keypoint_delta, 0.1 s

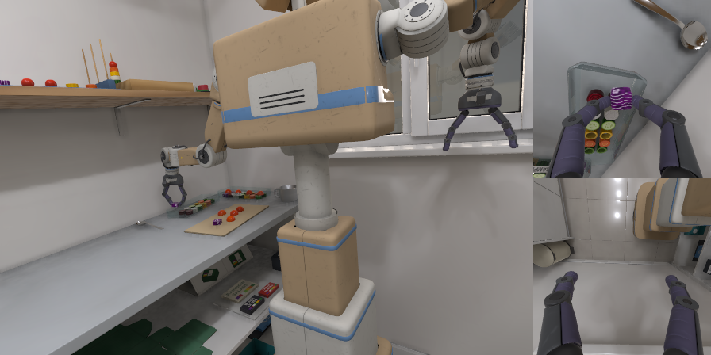R 568 119 776, 0 100 0, -81 0 58, 126, tips 0 -74 146, 0 74 147. L -466 307 1280, -14 98 17, -98 -15 10, 26, tips 0 21 146, 0 -22 147. Base. Camera 381, -2 18 98, 99 12 0

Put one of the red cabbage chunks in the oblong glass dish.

R500500500500500500500500500 L500509500514502498485498501t500494498i500509497 B500500500
